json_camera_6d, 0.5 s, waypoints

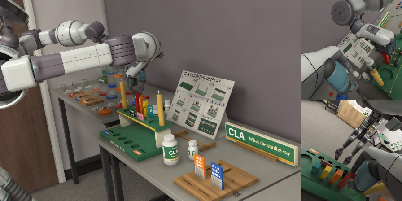R -71 -40 1898, 8 95 30, -87 21 -45, 4, tips 22 42 153, 25 76 154, 9 56 78. L -163 -172 2031, 11 95 29, -99 11 1, 15, tips 22 -33 153, 23 -83 155, 9 -54 93. Base. Camera 744, -10 -95 -29
{"right": {"position": [-0.071, -0.040, 1.898], "rotation": [0.492, 0.222, -0.842, -0.867, 0.214, -0.450], "gripper": 0.004, "thumb": [0.022, 0.042, 0.153], "index": [0.025, 0.076, 0.154], "middle": [0.009, 0.056, 0.078]}, "left": {"position": [-0.163, -0.172, 2.031], "rotation": [0.024, 0.288, -0.957, -0.994, 0.109, 0.008], "gripper": 0.015, "thumb": [0.022, -0.033, 0.153], "index": [0.023, -0.083, 0.155], "middle": [0.009, -0.054, 0.093]}, "base": [0.000, 0.000, 0.000]}

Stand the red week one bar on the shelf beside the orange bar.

{"right": {"position": [-0.071, -0.039, 1.898], "rotation": [0.492, 0.222, -0.842, -0.867, 0.215, -0.450], "gripper": 0.000, "thumb": [0.027, 0.064, 0.146], "index": [0.028, 0.054, 0.146], "middle": [0.009, 0.056, 0.078]}, "left": {"position": [-0.163, -0.172, 2.031], "rotation": [0.024, 0.288, -0.957, -0.994, 0.109, 0.008], "gripper": 0.015, "thumb": [0.021, -0.034, 0.153], "index": [0.023, -0.083, 0.155], "middle": [0.009, -0.055, 0.093]}, "base": [0.000, 0.000, 0.000]}
